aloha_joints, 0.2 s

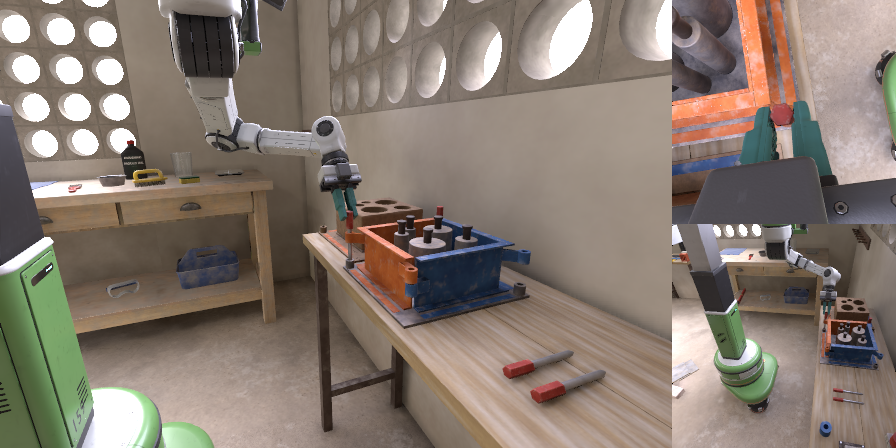R joints -89 67 112 122 -89 -65 60, 608 -17 139, -1 -57 -82, -100 1 0, 17. Torso joints 496. Base. Camera 304 -742 335, 34 90 -27, 93 -36 -3
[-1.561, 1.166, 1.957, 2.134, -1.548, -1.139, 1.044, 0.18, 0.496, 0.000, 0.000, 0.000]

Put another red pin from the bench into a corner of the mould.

[-1.567, 1.153, 1.977, 2.117, -1.532, -1.131, 1.061, 0.00, 0.496, 0.000, 0.000, 0.000]
